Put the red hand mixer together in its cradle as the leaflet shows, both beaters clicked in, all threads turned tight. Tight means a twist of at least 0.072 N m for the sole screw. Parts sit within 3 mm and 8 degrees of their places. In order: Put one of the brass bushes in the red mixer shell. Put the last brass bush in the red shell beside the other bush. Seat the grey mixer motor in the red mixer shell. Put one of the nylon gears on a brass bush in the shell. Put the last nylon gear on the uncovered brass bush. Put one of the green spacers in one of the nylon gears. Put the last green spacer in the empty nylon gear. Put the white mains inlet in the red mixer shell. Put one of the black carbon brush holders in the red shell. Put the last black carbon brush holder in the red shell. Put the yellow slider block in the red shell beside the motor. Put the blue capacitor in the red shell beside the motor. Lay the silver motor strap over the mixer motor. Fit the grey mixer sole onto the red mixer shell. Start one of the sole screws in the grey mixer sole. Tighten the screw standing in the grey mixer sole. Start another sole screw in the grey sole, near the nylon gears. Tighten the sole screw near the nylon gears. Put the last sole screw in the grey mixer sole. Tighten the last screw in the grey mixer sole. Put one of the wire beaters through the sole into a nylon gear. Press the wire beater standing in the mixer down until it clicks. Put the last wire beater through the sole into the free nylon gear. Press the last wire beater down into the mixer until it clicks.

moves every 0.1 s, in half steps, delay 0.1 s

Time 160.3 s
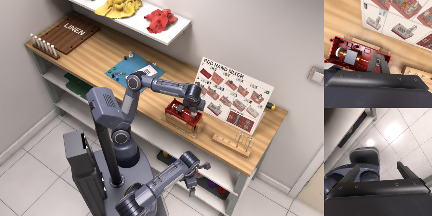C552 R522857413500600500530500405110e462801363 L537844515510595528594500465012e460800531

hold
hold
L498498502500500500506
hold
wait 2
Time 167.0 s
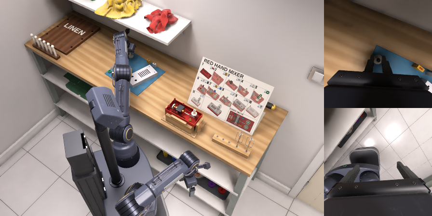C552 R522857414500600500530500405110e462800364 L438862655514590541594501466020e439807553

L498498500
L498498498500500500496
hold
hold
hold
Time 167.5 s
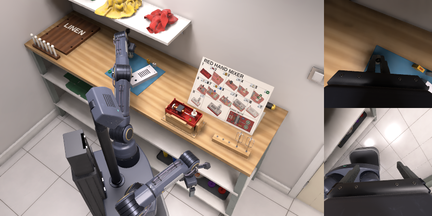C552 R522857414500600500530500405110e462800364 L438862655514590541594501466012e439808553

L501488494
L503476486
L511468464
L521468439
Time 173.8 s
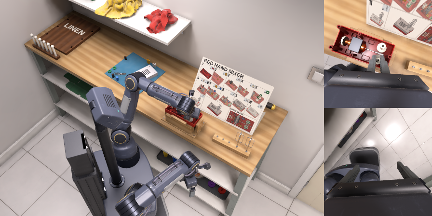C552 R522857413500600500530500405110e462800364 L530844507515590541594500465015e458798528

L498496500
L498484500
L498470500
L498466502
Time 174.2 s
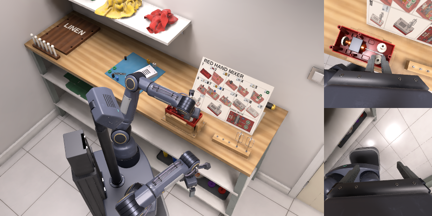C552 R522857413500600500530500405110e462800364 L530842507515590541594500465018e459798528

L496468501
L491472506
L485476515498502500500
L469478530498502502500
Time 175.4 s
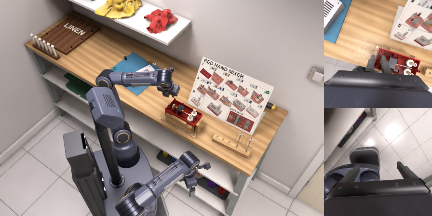C552 R522857413500600500530500405110e462800364 L500831537514594532592500460029e414795525

L414508581491506504503
L412510582491506504500
L417510579491506504500
L416512581491506506500
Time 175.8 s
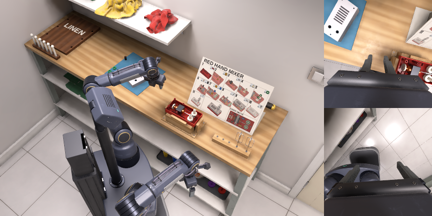C552 R522857413500600500530500405110e462800364 L481833555513596524590499456033e401797517

L416514581493506507500
L416514581493506507500
L414516582493506507500
L417518579493506507500
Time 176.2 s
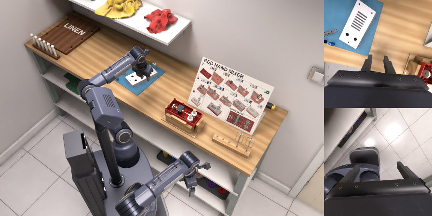C552 R522857413500600500530500405110e462800364 L463836573510598517588500452033e400797514

L416520581491506506500
L417520579491506506500
L416522581493506507500
L419524579495504505500
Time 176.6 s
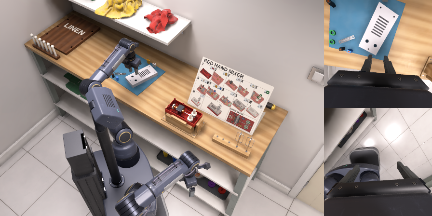C552 R522857413500600500530500405110e462801364 L445841590506599509586499448033e406795518

L419528579495504505500
L419532579495506505500
L421534578495506505500
L423540576495504505500
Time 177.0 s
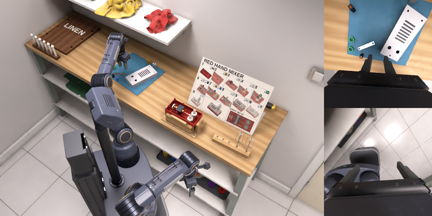C552 R522857413500600500530500405110e462801363 L427847608504600504584499445033e425795530

L428546573495504505500
L439552561497502505500
L452556545497502504500
L474546525
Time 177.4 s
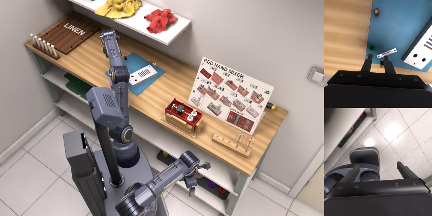C552 R522857414500600500530500405110e462801364 L412858622500600500583500444033e437805550

L490534508
L498518500
hold
hold
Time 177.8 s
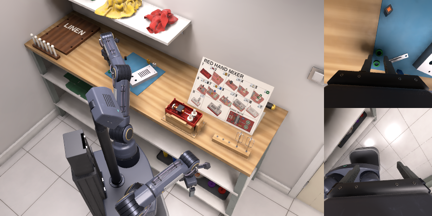C552 R522857414500600500530500405110e462800364 L410864624500600500582500443033e438806552

hold
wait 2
L502498498
L503498496
hold
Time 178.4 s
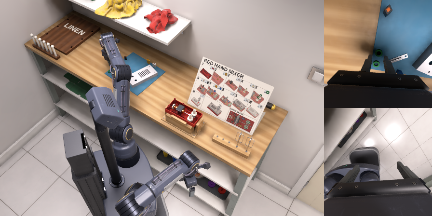C552 R522857414500600500530500405110e462800364 L410864624500600500582500443033e438806551

hold
hold
L502502502
L505506505
L505508505500502500500
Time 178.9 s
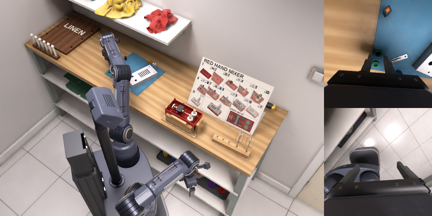C552 R522857414500600500530500405110e462800364 L411865625500600500582500443033e438806552

L505508505
L504510503
L500512500
L498514500
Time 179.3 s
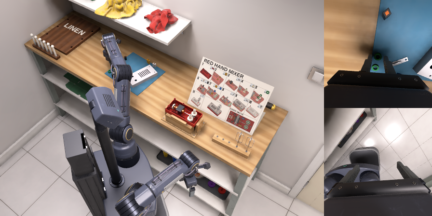C552 R522857414500600500530500405110e462800364 L412867626500600500582500442033e439807552

L500514500
hold
hold
L498498498500500500487
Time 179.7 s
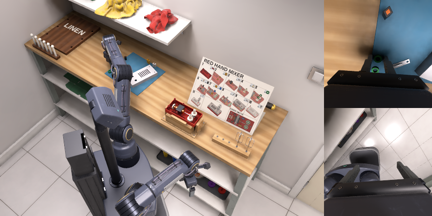C552 R522857414500600500530500405110e462800364 L412870626500600500582500442033e439807553

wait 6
L498498498500500500495
hold
hold
hold
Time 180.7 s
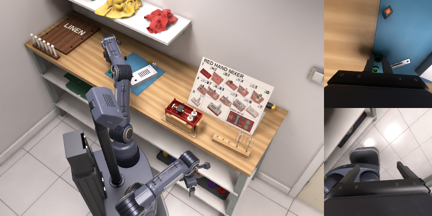C552 R522857414500600500530500405110e462800364 L412870626500600500582500442023e439807553

L502482498
L507462493
L523444476
L544436456
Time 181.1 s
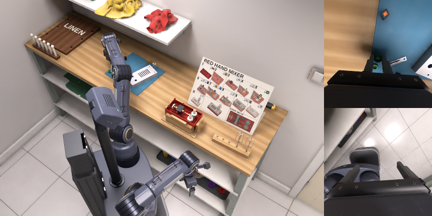C552 R522857414500600500530500405110e462800364 L414862624500600500582500442023e438805550

L563438439
L576446430
L581452425
L581460425
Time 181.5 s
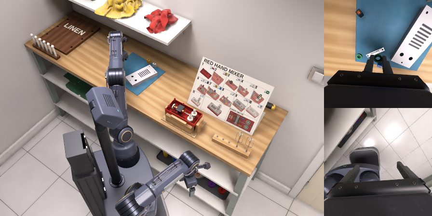C552 R522857413500600500530500405110e462800364 L430851610500600500582500442023e428795532

L583464423
L585466421
L585468421
L585472421
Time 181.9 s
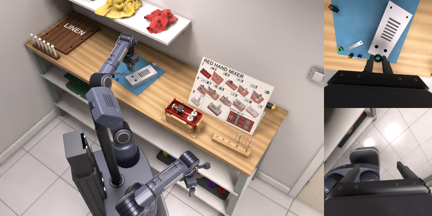C552 R522857414500600500530500405110e462800364 L448843593500600500582500442023e412795524

L588474420
L588476420
L585478421
L587480422
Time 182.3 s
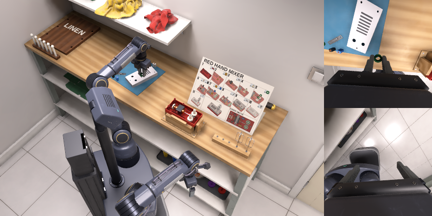C552 R522857414500600500530500405110e462800364 L467838576500600500582500442023e410796525

L587482422
L588482418
L585484421500502500500
L587486422
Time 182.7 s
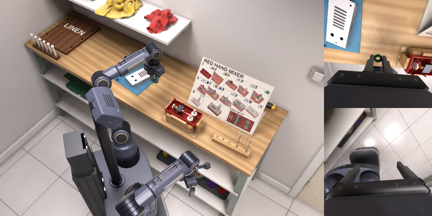C552 R522857413500600500530500405110e462800364 L486834558499600500581501442023e417795528

L587488422
L588488420
L586490419
L588492420
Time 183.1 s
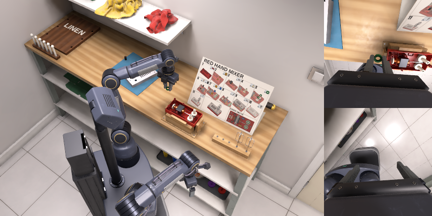C552 R522857413500600500530500405110e462800364 L505832541499600500581501442023e431794529

L588496420
L588500420
L583504423
L578510426
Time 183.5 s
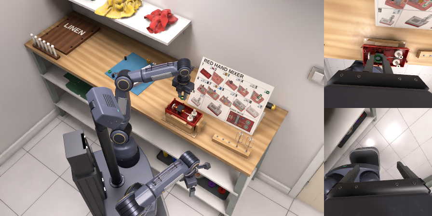C552 R522857413500600500530500405110e462801363 L524832524499600500581501442023e450795526

L568520436
L550526453
L526530473
L508528491
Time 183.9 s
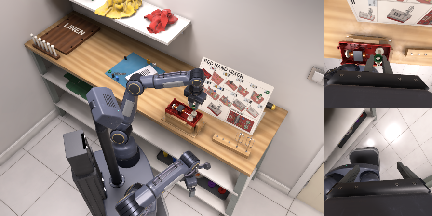C552 R522857413500600500530500405110e462801363 L536837513499600500581501442023e461797522

L498516502
L498504502
hold
hold
hold
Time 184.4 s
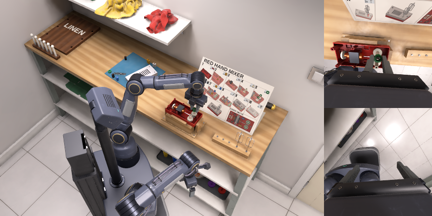C552 R522857413500600500530500405110e462801363 L536839513500600500581500442023e460797522

hold
L495498503
hold
hold
L498500500
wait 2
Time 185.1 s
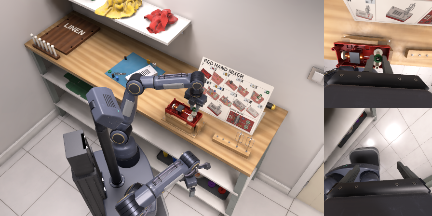C552 R522857413500600500530500405110e462801363 L536840513499600500581500442023e460797523

hold
L500500502
hold
L500502502
L498504500
L498506500
